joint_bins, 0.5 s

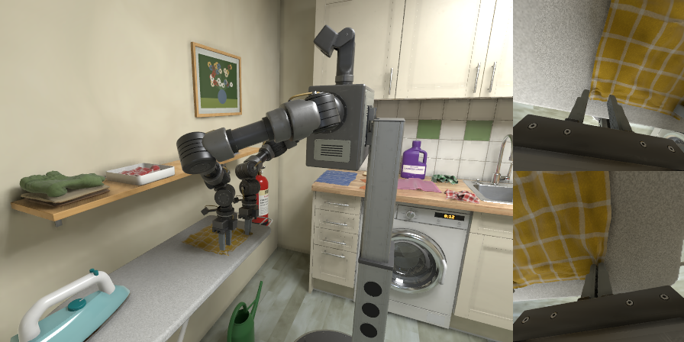R joints 64 -7 -106 70 -62 -18 -16, 425 70 894, 0 12 -99, 2 -99 -12, 2. L joints 72 36 -114 105 -58 -24 -24, 423 258 921, 4 0 -100, 1 -100 0, 34. Torso joints 947. Base. Camera -136 1072 1451, 44 -87 -23, -89 -45 -1

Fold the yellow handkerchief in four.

128 128 128 128 128 128 128 0 118 125 127 114 138 126 116 72 128 128 128 128
